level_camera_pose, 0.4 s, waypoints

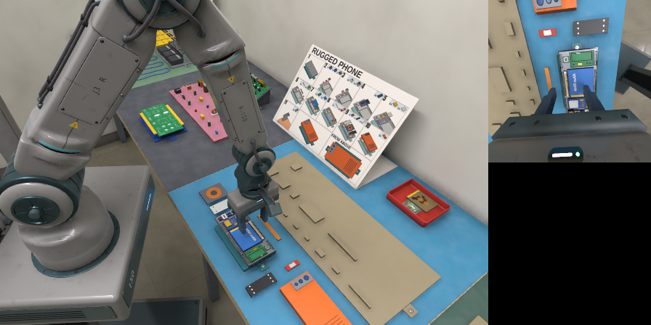R 22 649 491, 2 100 1, -85 2 -53, 53. Base. Camera 1523, 0 68 74, 100 0 0
R505662373502600501415502447053 B500500500

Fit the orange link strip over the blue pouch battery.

R516670382500600500415500447020
